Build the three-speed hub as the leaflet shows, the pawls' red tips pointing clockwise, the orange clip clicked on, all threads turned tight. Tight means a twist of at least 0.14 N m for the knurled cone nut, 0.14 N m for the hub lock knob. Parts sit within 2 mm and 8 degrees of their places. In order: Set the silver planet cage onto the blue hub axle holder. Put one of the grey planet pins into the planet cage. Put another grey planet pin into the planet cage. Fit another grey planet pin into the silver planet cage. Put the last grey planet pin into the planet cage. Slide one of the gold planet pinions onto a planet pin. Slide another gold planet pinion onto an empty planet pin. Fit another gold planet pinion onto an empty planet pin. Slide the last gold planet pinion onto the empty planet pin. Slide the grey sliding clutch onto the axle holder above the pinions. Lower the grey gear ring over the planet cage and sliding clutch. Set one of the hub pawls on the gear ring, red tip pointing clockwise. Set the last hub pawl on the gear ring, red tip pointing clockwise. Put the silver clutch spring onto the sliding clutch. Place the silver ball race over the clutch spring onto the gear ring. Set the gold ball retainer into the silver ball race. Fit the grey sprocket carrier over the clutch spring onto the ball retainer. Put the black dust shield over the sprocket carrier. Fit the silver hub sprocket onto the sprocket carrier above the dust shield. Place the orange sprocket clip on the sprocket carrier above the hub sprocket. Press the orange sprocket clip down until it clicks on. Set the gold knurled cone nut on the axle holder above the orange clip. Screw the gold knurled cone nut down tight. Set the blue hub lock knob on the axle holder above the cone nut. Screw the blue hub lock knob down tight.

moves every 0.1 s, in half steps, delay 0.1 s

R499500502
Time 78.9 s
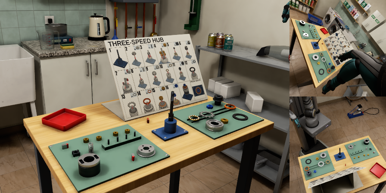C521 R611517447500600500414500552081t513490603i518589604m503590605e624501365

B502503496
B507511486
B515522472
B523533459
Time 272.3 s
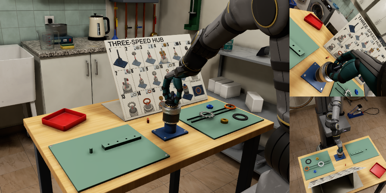C521 R522578447501600502446499584028t513520604i520561605m505561605e551503354

R500498500500504500500
R500496500500506500500
hold
R502498501
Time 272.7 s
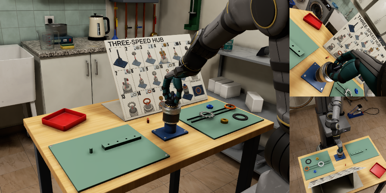C521 R522578447501600502448499585028t513520604i520561605m505561605e550503353

R503500503498496499500
R503504503500492500500
R500504503500490500500
R500504503500490500500
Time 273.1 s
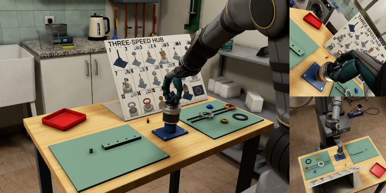C521 R522579447502600502446499584028t513520604i520561605m505561605e551503354

hold
hold
hold
hold
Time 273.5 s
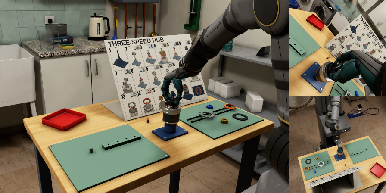C521 R522579447502600502443499582028t513520604i520561605m505561605e552503355

hold
R502500501
R502502501
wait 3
R502502501t501508498i499495499m500496498
Rt501500500i500499500m500499500
Rt500499500i500501500m500501500
Rt500499500i500502500m500502500
Rt500499500i500502500m500502500
Rt500498500i500503500m500503500
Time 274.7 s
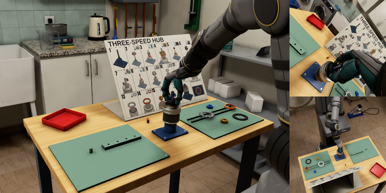C521 R522579447502600502443499582032t513518604i521563605m505563605e552503355

Rt500494500i500505500m500504500
Ri500503500
hold
hold
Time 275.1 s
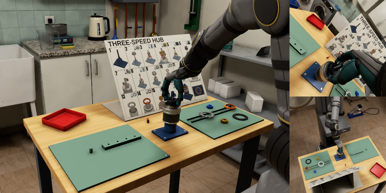C521 R522579447502600502443499582042t513513604i521567605m506567605e552503355

R502498501
R503492503
R508490507499500502500
R512490510
R515494510499500502500
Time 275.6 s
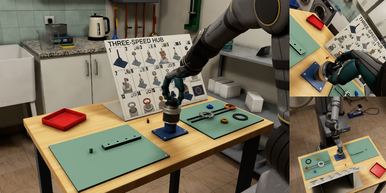C521 R523578447501600502443499582042t513512604i521567605m506567605e552503355

hold
R505498504i499500500
hold
hold
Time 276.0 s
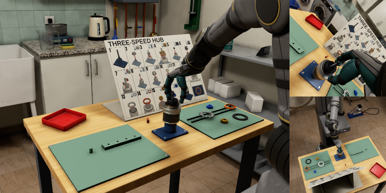C521 R524578448501600501443499582042t513512604i520567605m506567605e553503356

hold
Rt500499500i500501500m500499500
Rt500494501i499507501m499491497
Rt499487501i496515501m499476483
Rt500481500i495517500m499472466
Rt500483498i495515497m500482467
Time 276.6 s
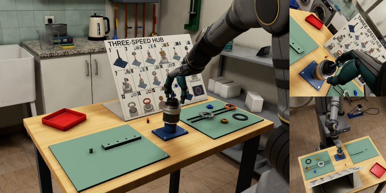C521 R524578448501600501443499582046t513506605i518574606m505556600e553503356

Ri498508498m501493476
Ri498504499m501498491
Rm500499495
Rm500500497
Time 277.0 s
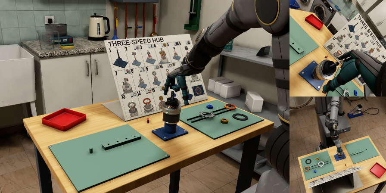C521 R524578448501600501443499582060t513490603i514589604m505537565e553503356

R510504506499500502500t500508500i499496501
R531510516497500503500t500513496i499491498
R559518527496500505500t500515490i500488492
R585526539493500508500t500506494i500489489
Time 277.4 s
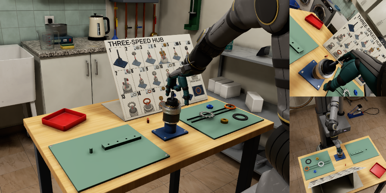C521 R526578449500600501443500582050t513497603i513583606m505537563e553503357

R603534549492500509500t500504493i500498494
R613538555488500511500t500501498i500501499
R619538557488502511500t500507497i500496501m500500499e478544602
R622538557490502512500t500501499i500498497m500499500e493552610
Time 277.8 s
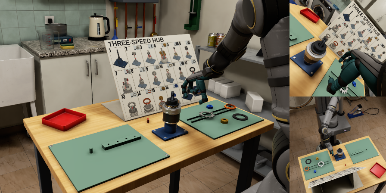C521 R542584457495600496443501582037t513506595i513574597m505537563e551506368

R622538554490502512500t500504500i500495500m500500499e512560613
R622540554490500512500t500509499i501491499m500500497
R621540556490500512500t500498500i500501499m500500501
R621540556490502512500i500504498m500500501
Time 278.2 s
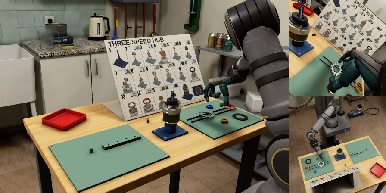C521 R565591468487598488443503582026t513513594i513566596m505537560e554519393

R616540552490502512500m500500502
R608540545491502511500
R588540536493500508500
R562536526498500506500
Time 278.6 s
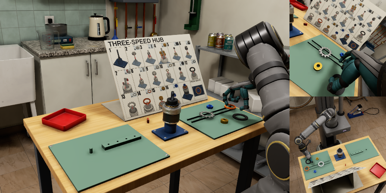C521 R583597476481596482443504582034t513507594i513572595m505537562e565530404

R535528514499500504500
hold
R506506502500502500500
hold
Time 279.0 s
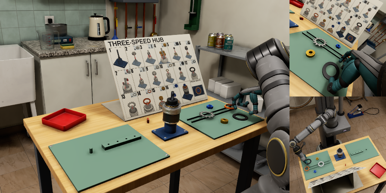C521 R592603479478595480442504582035t513507594i513572594m505537562e573538408

hold
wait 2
R497498500
R497496500
hold
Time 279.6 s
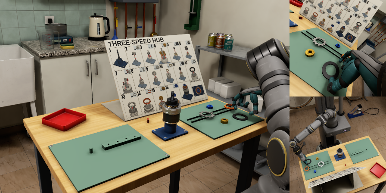C521 R592603479478595480443504582035t513507594i513572594m505537562e573538408

hold
hold
R491508495e487502502
R487518491
R485526490
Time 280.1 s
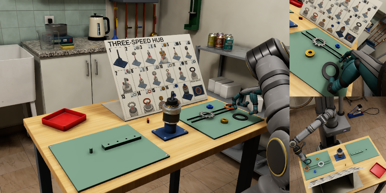C521 R591603479478595480443504582035t513507594i513572594m505537562e573538408

R491526492
R495518496
hold
hold
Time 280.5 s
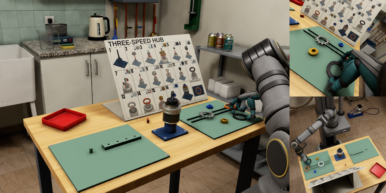C521 R589607478478596480443504582035t513507594i513572594m505537562e571538409

Rt500501498i500497497
Rt500504497i500495498
Rt500504497i500495498
Rt500503500i500498500
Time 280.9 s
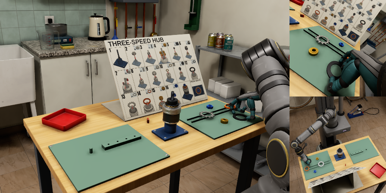C521 R589607477478595480443504582032t513508592i513570592m505537562e571538409

Rt500504500i501496500m500500498
Rt500505499i501495499
Rt500506499i501494499m500500497
Rt500507499m500500497
R497498500i500493499
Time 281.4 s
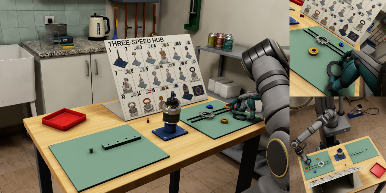C521 R589607477478595480443504582032t513509592i513569592m505537560e571538409

R496484499t500508499i500492499m500500498
R490466497499500502500
R471446488497500503500t500510498i501491498m500500498
R449436477496500505500
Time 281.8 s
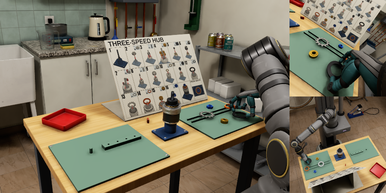C521 R588604477477595480443504582032t513509592i513569592m505537558e570537408

R424432466496500505500t501511498i502489497m500500498
R408434460495498506500e442436451
R399440455493498508500t501512498i502487497e442440445
R394444454492498509500e449444440
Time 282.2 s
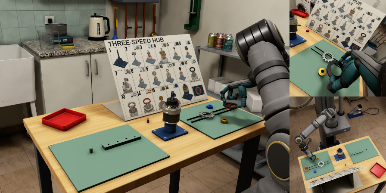C521 R575592471475594478443504582031t513509592i513570592m505537555e563527401

R394446451494500510500t501513497i502486496m500501499e457444434
R393446453494500510500
R394446451492500509500t501515497i502485496m500501498
R393448453493500508500
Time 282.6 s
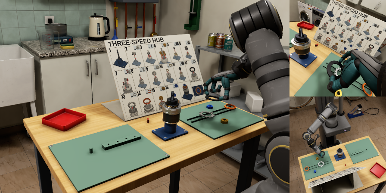C521 R556583463469592475443504582032t514510592i513570592m505538555e554517390

R393446453493500508500
R394448454495498509500
R397452454495498509500
R403460456493498508500e504476443
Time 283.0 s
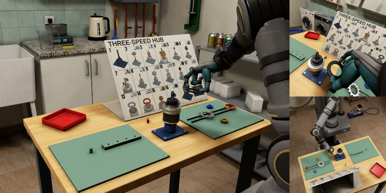C521 R537573454465589471442504582032t513510592i513570592m505538553e553509377

R418472464495500506500
R437488472496500505500
R461510485
R481530492
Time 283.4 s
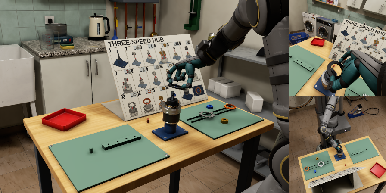C521 R522569447462587469442504582032t513510592i513570592m505538553e554505368

R493542499
R500544500
R502532501
hold
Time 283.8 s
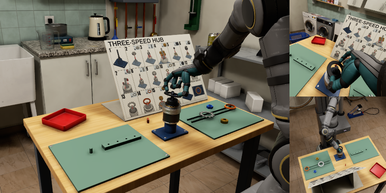C521 R521576447462587469442504581032t513510592i513570592m505538553e552506369

hold
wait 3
R502500501
R503502503504500498500
R503504503505500497500
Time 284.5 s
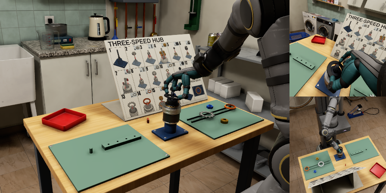C521 R522577447462587469442504581032t513510592i513570592m505538553e552506370

R502506501
R500506500
R497504500
R497502500
